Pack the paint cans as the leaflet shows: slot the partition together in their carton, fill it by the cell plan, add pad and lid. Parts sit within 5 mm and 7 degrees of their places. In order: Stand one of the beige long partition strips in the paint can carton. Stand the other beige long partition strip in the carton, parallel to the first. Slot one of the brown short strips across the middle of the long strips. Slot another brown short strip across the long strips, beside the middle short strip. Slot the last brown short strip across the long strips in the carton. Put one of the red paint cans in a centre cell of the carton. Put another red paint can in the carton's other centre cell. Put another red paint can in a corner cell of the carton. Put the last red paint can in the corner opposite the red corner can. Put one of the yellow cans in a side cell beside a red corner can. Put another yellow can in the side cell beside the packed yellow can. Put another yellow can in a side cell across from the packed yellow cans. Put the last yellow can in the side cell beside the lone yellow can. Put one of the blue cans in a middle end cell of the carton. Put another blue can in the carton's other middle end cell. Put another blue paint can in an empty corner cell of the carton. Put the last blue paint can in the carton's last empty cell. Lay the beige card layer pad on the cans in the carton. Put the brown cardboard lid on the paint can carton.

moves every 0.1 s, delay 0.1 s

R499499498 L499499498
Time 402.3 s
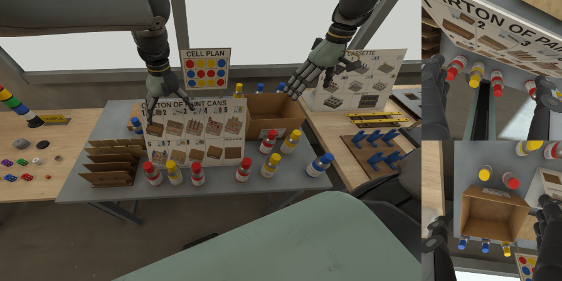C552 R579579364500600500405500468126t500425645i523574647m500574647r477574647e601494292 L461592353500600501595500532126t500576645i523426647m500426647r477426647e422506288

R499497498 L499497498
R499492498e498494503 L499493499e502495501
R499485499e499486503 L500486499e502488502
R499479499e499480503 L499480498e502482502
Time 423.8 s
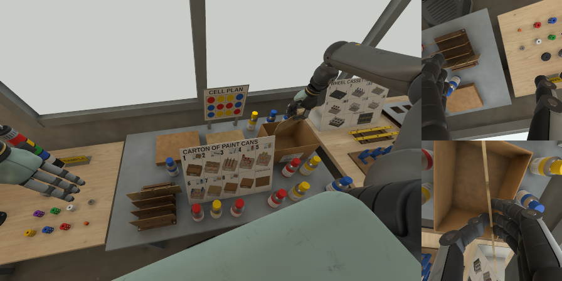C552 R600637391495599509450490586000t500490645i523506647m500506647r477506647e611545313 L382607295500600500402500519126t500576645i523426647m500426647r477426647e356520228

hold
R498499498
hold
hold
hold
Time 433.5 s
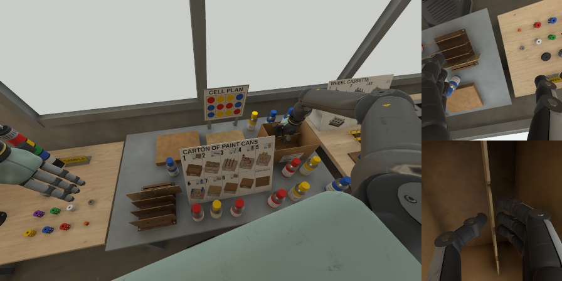C552 R599680392497599510483489598013t500484645i523515647m500515647r477514647e601566321 L382607295500600500402500519126t500576645i523426647m500426647r477426647e356520228

R500496499
R499495499
R499493499
R500490498
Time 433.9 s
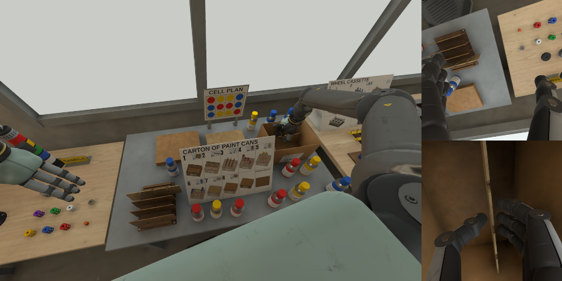C552 R599679392497599510483489598013t500484645i523515647m500515647r477514647e601565321 L382607295500600500402500519126t500576645i523426647m500426647r477426647e356520228

R500488498
R499486499
R499480499
R500474499e505485497
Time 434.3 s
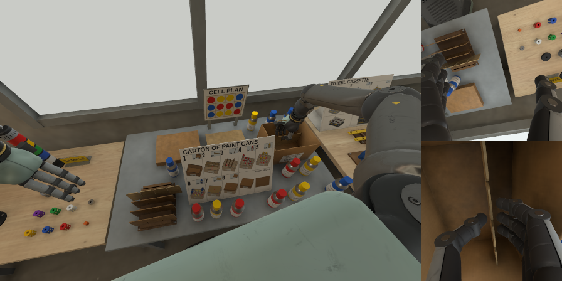C552 R599674392497599510483489598013t500484645i523515647m500515647r477514647e603563320 L382607295500600500402500519126t500576645i523426647m500426647r477426647e356520228

R500466499
R499457498500499500500
R497448497500494500500
R492442495500489499500
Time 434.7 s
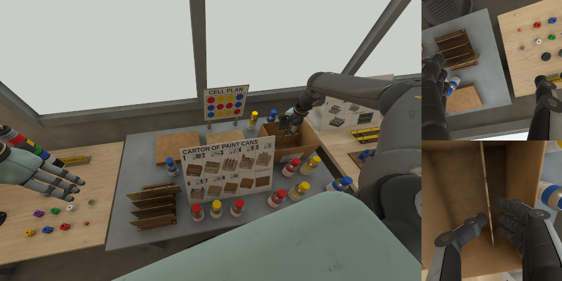C552 R599660392497599511483489598013t500484645i523515647m500515647r477514647e607555316 L382607295500600499402500519126t500576645i523426647m500426647r477426647e356520228

R480442490500484499500
R468450484500481500500
R457462479499479500500e503486496
R449473475499478500500e499489500
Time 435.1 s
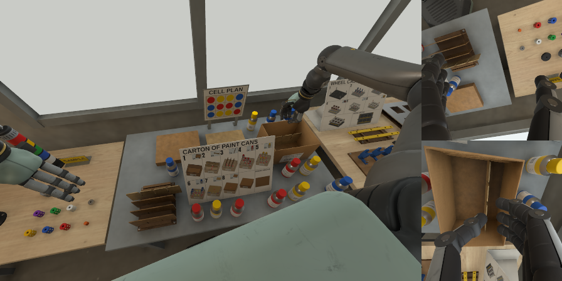C552 R591637388495599510462488592013t500484645i523515647m500515647r477514647e613548311 L382607295500600500402500519126t500576645i523426647m500426647r477426647e356520228

R445483473500476500500e496491503
R443490472500475500500
R443494472499474500500
R443496472499473500500e484491515
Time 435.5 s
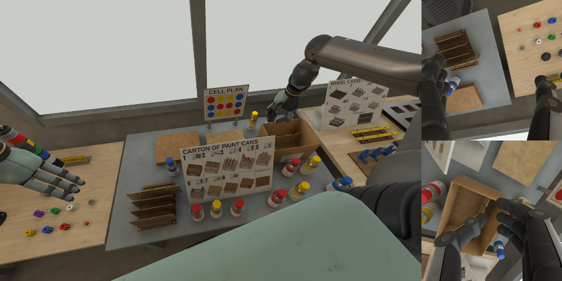C552 R568629378492599508432489573013t500484645i523515647m500515647r477514647e612543311 L382607295500600499402500519126t500576645i523426647m500426647r477426647e356520228

R443496472500472500500e481486516
R443496472500472501500e477487518
R443496472499471501500
R444496472499471500500
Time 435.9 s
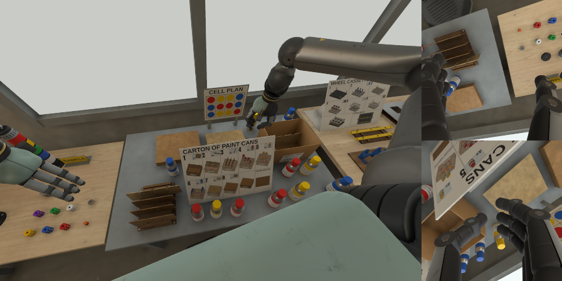C552 R543627366490599504409489539013t500484645i523515647m500515647r477514647e605539318 L382607295500600499402500519126t500576645i523426647m500426647r477426647e356520228

R443496472500470500500
R443496472500470501500e460491522
R444496472500470501500e457488520
R444496472500469500500
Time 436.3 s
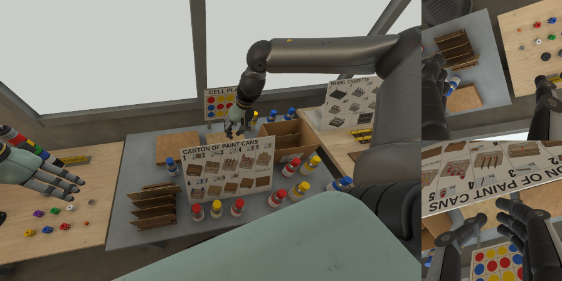C552 R518626355490599499401490496013t500484645i523515647m500515647r477514647e591535327 L382607295500600500402500519126t500576645i523426647m500426647r477426647e356520228

R444495473500470500500
R444496472500470501500
R444497472500471501500e444493511
R444497472500471500500e440492507
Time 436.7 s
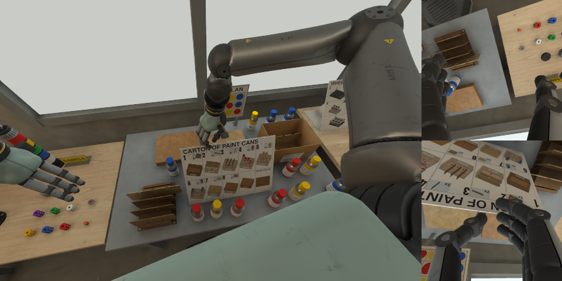C552 R493624344491599495413490452013t500484645i523515647m500515647r477514647e569531335 L382607295500600500402500519126t500576645i523426647m500426647r477426647e357520228

R444499472500471500500e437495503
R445504473500472501500e437499498
R445509473500473501500
R447515473500473501500
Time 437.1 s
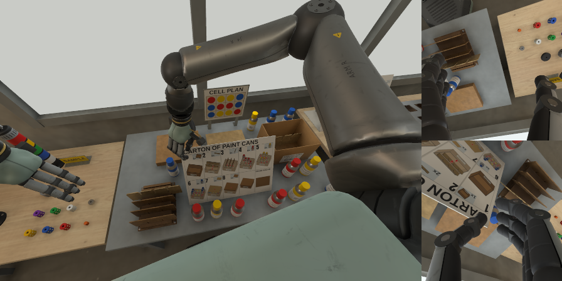C552 R468625332495599491442490419013t500484645i523515647m500515647r477514647e543529337 L382607295500600500402500519126t500576645i523426647m500426647r477426647e357520228

R450522475500475501500
R454530477500476501500
R460539480500477501500
R467548483500478501500
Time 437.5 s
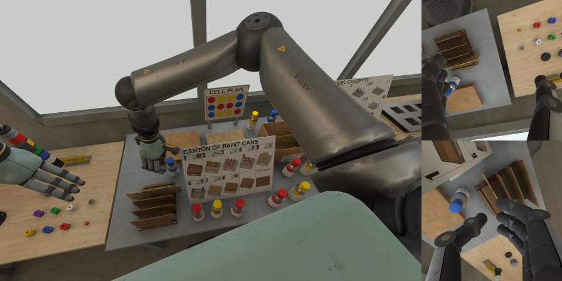C552 R446634322498599489477489403013t500484645i523515647m500515647r477514647e516534332 L382607295500600500402500519126t500576645i523426647m500426647r477426647e357520228

R477553487501480501500
R486555492501482501500
R494546496501487501500
R499533498500491501500
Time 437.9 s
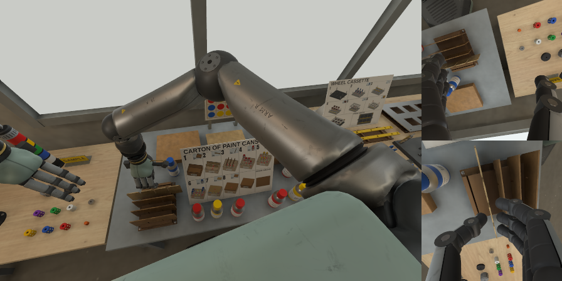C552 R434657317501599489507489401013t500484645i523515647m500515647r477514647e499548324 L383607295500600500402500519126t500576645i523426647m500426647r477426647e357520228

R501517499
hold
R502499500
hold
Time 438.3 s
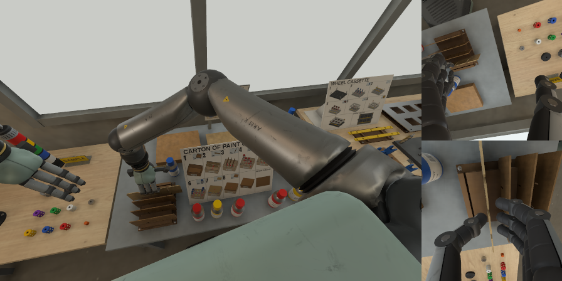C552 R433666316502599489515489402013t500484645i523515647m500515647r477514647e496554322 L383607295500600500402500519126t500576645i523426647m500426647r477426647e357520228

hold
hold
R503499500
hold
R503499500
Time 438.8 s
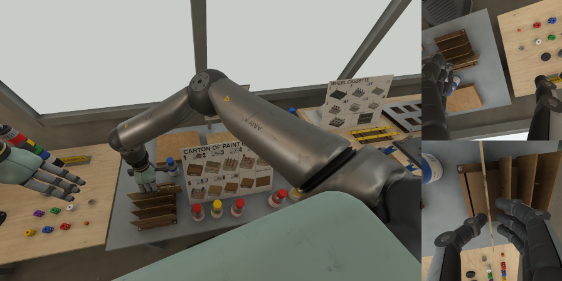C552 R434666317502599489515489402013t500484645i523515647m500515647r477514647e496553323 L383607295500600500402500519126t500576645i523426647m500426647r477426647e357520228

hold
hold
hold
R501509499500499500500e498516498
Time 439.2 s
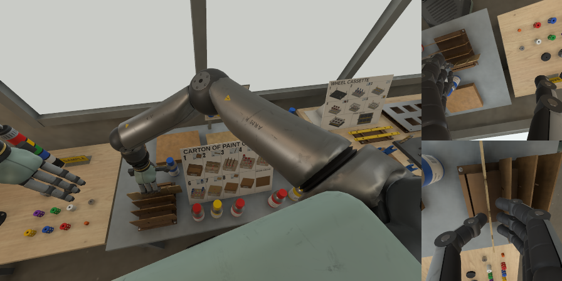C552 R434666317502599489515489402013t500484645i523515647m500515647r477514647e497553323 L382607295500600500402500519126t500576645i523426647m500426647r477426647e357520228

R500519500e497527496
R501521499500499500500e496523494
R501517500e498520495
R501514499e497518495
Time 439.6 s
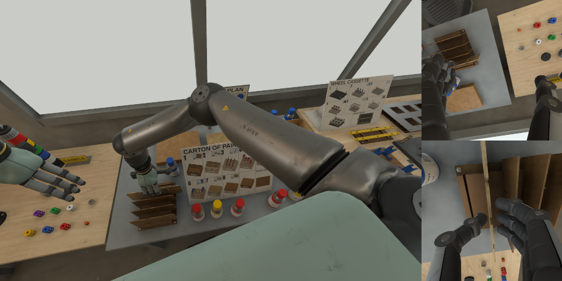C552 R434673317502599489517489402013t500484645i523515647m500515647r477514647e496561322 L382607295500600500402500519126t500576645i523426647m500426647r477426647e357520228

R502513499e497516495
R501507499
hold
hold
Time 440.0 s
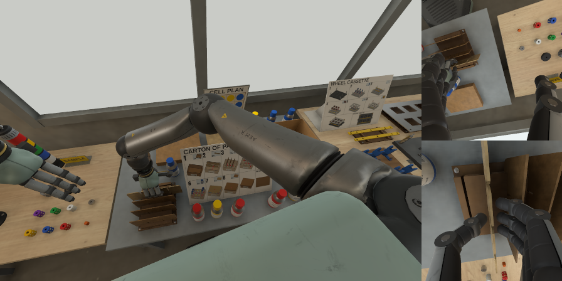C552 R434678317502599489517489402013t500484645i523515647m500515647r477514647e496567320 L383607295500600500402500519126t500576645i523426647m500426647r477426647e357520228

Rt500503500i500497500m500498500r500498500
Rt500506500i500494500m500494500r500495500
hold
Rt500506500i500494500m500494500r500495500
Rt500506500i500494500m500494500r500495500
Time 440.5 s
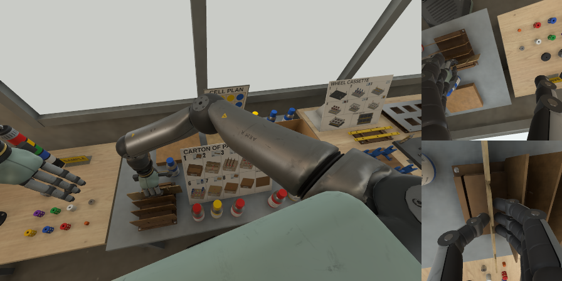C552 R434678317502599489517489402004t500489645i523510647m500510647r477511647e496567320 L383607295500600500402500519126t500576645i523426647m500426647r477426647e357520228

Rm500495500r500495500
Rt500502499i500498499m500498499r500499500
Rt500505497i500497498m500497498r500499499
Rt500507496r500498498
Rt500508496i500496498m500496498r500497498
Rt500507497r500497499
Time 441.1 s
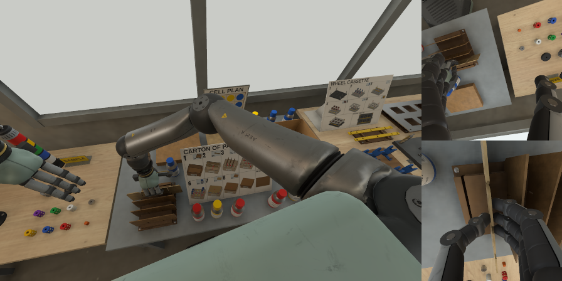C552 R434678317502599489517489402000t500491645i523508647m500508647r477508646e496567320 L382607295500600500402500519126t500576645i523426647m500426647r477426647e357520228

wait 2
R501484499
R501466499
R502449500
R503441500500501500500
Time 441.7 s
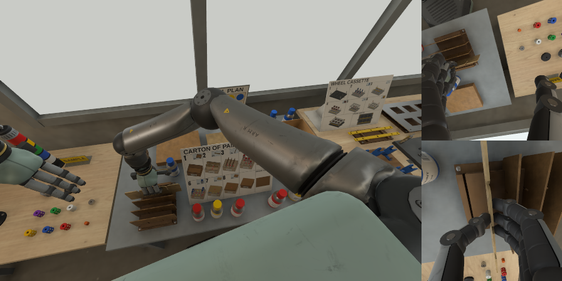C552 R434671317502599490517489402000t500491645i523507647m500508647r477508647e497563322 L383607295500600500402500519126t500576645i523426647m500426647r477426647e357520228

R504436501
R506434503500502500500
R509435506e513451504
R513436508500502499500e514442499
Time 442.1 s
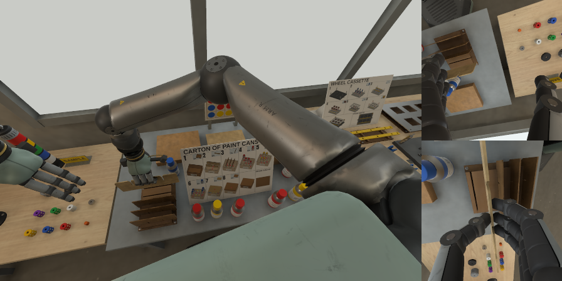C552 R435645318501599490515490402000t500491645i523507647m500508647r477508647e503547327 L383607295500600500402500519126t500576645i523426647m500426647r477426647e357520228

R519438511500503499500e519445498
R524442515499503500500e526452499
R532449522499503500500e532458500
R539457528e537468502
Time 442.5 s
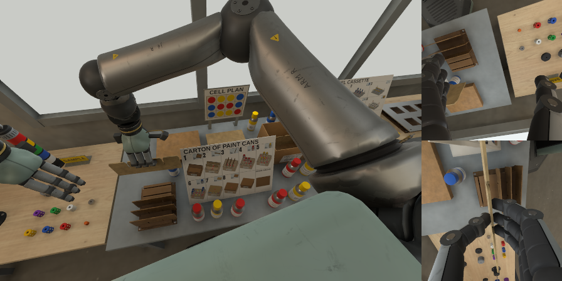C552 R442618323501600490511490401000t500491645i523507647m500508647r477508647e513523327 L383607295500600500402500519126t500576645i523426647m500426647r477426647e357520228

R546468532500503500500e541478505
R550481535500503499500
R552493537500503499500
R552502537500503500500
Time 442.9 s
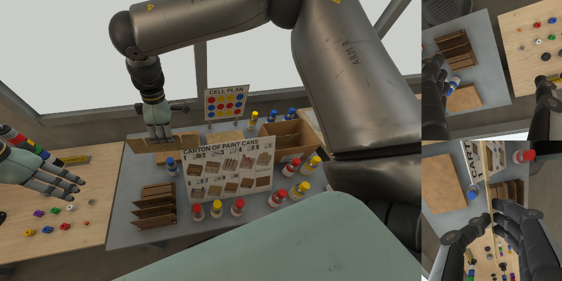C552 R460604336501599490507490401000t500491645i523507647m500508647r477508647e532512329 L382607295500600500402500519126t500576645i523426647m500426647r477426647e357520228

R554508538500504500500
R555511537500504500500
R555511534500503500500e535505502
R556511532500503499500e533504500
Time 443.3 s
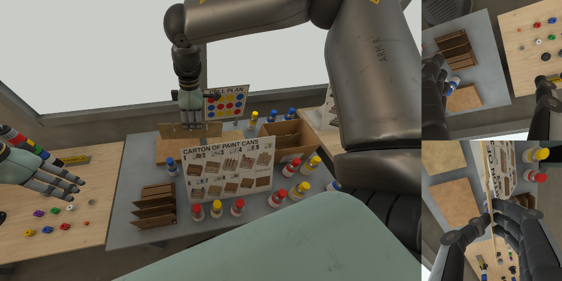C552 R483606352500599489501489401000t500491645i523507647m500508647r477508647e551514332 L382607295500600500402500519126t500576645i523426647m500426647r477426647e357520228

R557511528501503499500e533506499
R559512526501504500500e535508498
R560511523500503500500
R561511521500503500500
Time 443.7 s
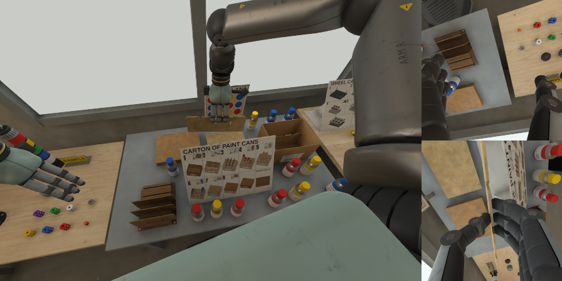C552 R508611365499599489496489401000t500491645i523507647m500508647r477508647e567516331 L382607295500600500402500519126t500576645i523426647m500426647r477426647e357520228

R562512518501504500500
R563512514501504499500
R563511510500503499500
R563510508500503500500
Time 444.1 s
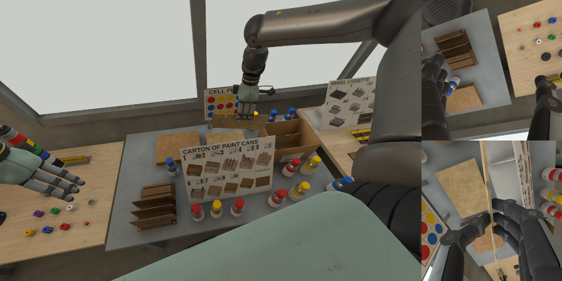C552 R534617372499599490491489401000t500491645i523507647m500508647r477508647e583520327 L382607295500600500402500519126t500576645i523426647m500426647r477426647e356520227

R564511506500503500500
R565511504501503499500
R564511503501503499500
R563510503500503500500
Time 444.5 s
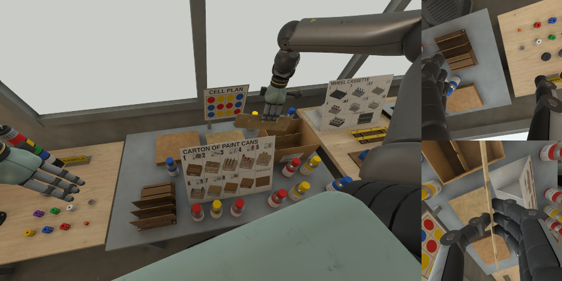C552 R562622375498599489487489401000t500491645i523507647m500508647r477508647e597526321 L382607295500600500402500519126t500576645i523426647m500426647r477426647e356520228

R564511502
R563511502500502499500
R563513503501503499500r500496498e513519494
R557515502e509521498
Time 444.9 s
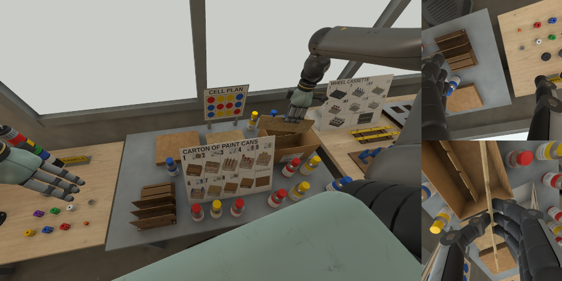C552 R590627376498599489483489402000t500491645i523507647m500508647r477508647e606531315 L382607295500600500402500519126t500576645i523426647m500426647r477426647e356520228

R541520500500501499500e503519502
R522521500500501499500e498514505
R508514500e498508503
Re498502502
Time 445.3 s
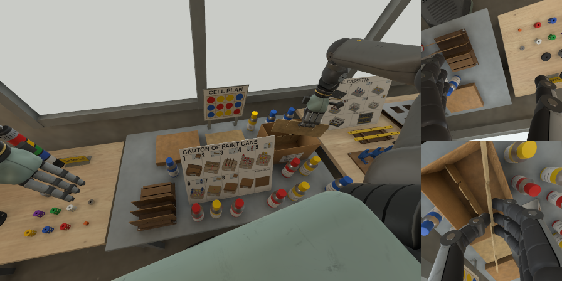C552 R608636377498599489481489402000t500491645i523507647m500508647r477508646e608540315 L382607295500600500402500519126t500576645i523426647m500426647r477426647e355520228

hold
R499498498
R500500498
R499506500500501500500
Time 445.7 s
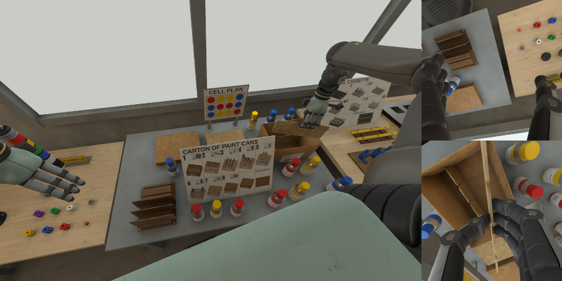C552 R608637377498599489481489402000t500491645i523507647m500508647r477508646e609540315 L382607295500600500402500519126t500576645i523426647m500426647r477426647e356520228

R498513501
R499519500499501500500
R499523499e493516508
R499528499e495521507
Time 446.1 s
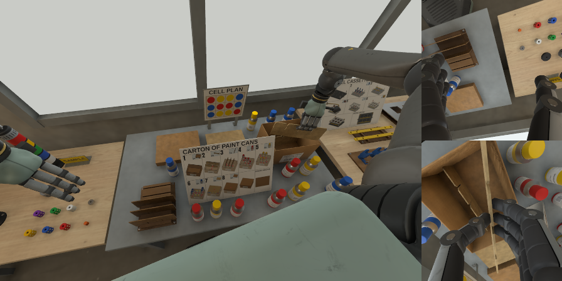C552 R608642377498599489480488403000t500491645i523507647m500508647r477508646e607542317 L382607295500600500402500519126t500576645i523426647m500426647r477426647e356520228

R500531498e495521506
R500532499501500500500e494520507
R500532499e493523507
R500531499
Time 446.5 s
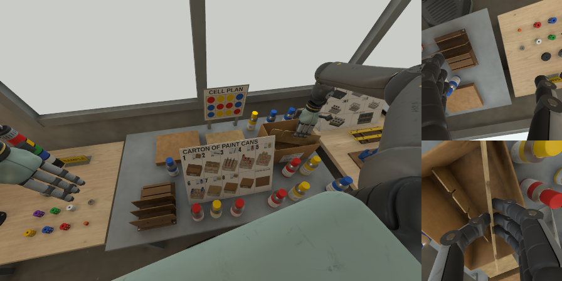C552 R608656378498599488479488403000t500491645i523507647m500508647r477508646e605551319 L382607295500600500402500519126t500576645i523426647m500426647r477426647e356520228

R500531498
R499529498
R499525499
R499514499
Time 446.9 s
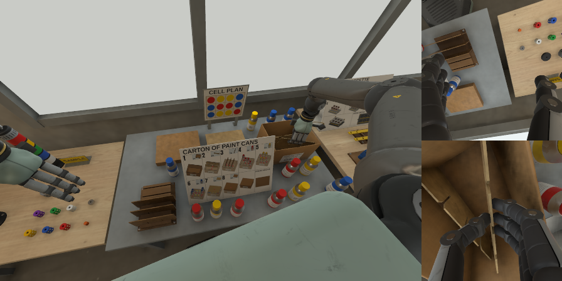C552 R608670377498599488479488403000t500491645i523507647m500508647r477508646e601560321 L382607295500600500402500519126t500576645i523426647m500426647r477426647e356520228

hold
hold
hold
hold
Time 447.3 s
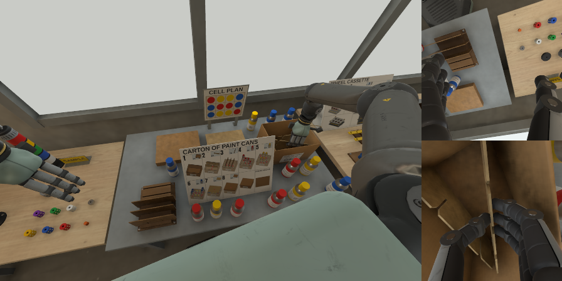C552 R608674377498599489479488403000t500491645i523507647m500508647r477508646e600562322 L382607295500600500402500519126t500576645i523426647m500426647r477426647e356520228

hold
R499499499
R498498499
R498498498
hold
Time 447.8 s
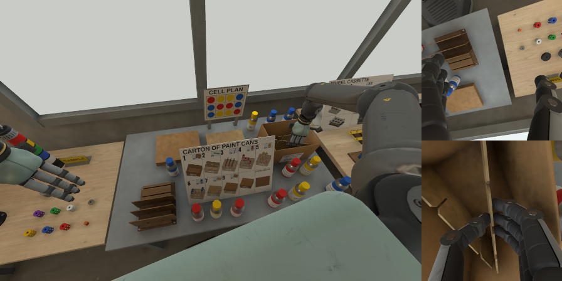C552 R608674378498599489479489403000t500491645i523507647m500508647r477508646e600562322 L382607295500600500402500519126t500576645i523426647m500426647r477426647e356520228

hold
hold
R500501499500497500500
R500503499500494500500
R499504499500492500500
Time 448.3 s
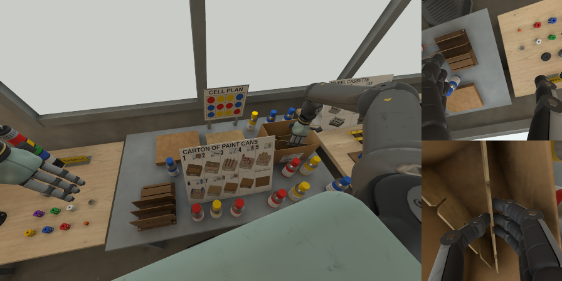C552 R608674377498599489481489402000t500491645i523507647m500508647r477508646e600562322 L382607295500600500402500519126t500576645i523426647m500426647r477426647e356520228

R499504499500492500500
R499504499500492500500
R500503499500493500500
R500502499501495499500
